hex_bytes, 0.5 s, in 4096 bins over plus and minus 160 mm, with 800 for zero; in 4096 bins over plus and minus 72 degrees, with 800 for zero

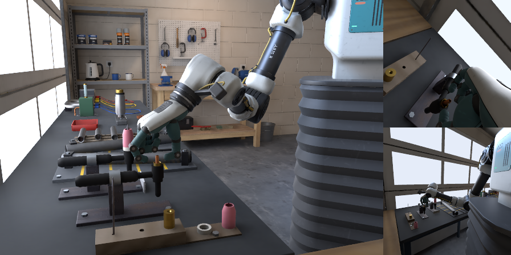R -77 211 636, -9 100 0, -90 -8 -44, 21, tips 17 22 106, 17 72 108, 7 44 72, -10 42 63, -21 39 58. Base. Camera 320, 0 20 98, 100 0 0

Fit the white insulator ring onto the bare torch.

84D7F66A47FF7F77B1C5A80080080080080080080080080E8007F281F800800800800800800
